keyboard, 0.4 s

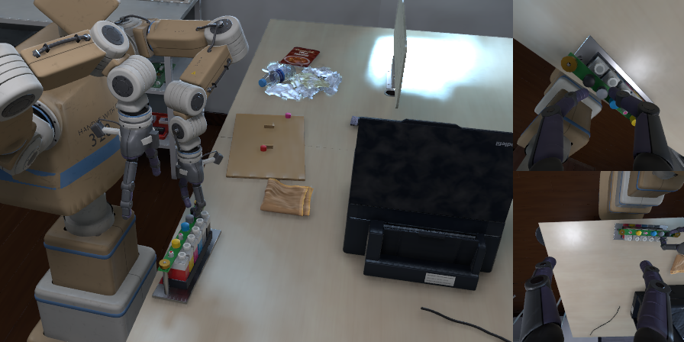R -207 708 1015, 0 100 0, 24 0 97, 126, tips 0 -74 146, 0 74 147. L -143 961 1303, 1 100 0, 53 -1 -85, 29, tips 0 23 146, 0 -23 147. Base. Camera 1094, 1 55 84, 100 -2 0

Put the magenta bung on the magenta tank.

R> w1 L> d44 w82 q14 x1 thumb 0 -1 0 index 0 1 0
